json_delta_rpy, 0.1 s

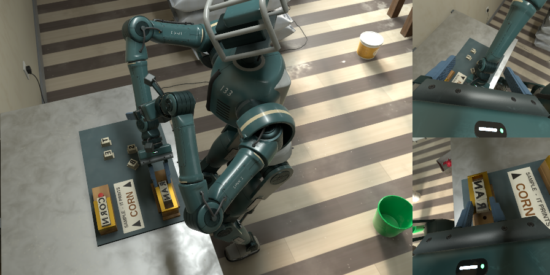R 371 144 75, -1 73 -68, 100 1 0, 37. L 372 51 349, 36 -65 -66, -92 -37 -13, 110. Base. Camera 440 861 1231, -19 -58 -79, -95 30 0

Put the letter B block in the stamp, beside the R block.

{"right": {"position": {"x": 6.0, "y": -12.5, "z": 2.9}, "rotation": {"roll": 0.5, "pitch": -0.1, "yaw": -3.4}}}
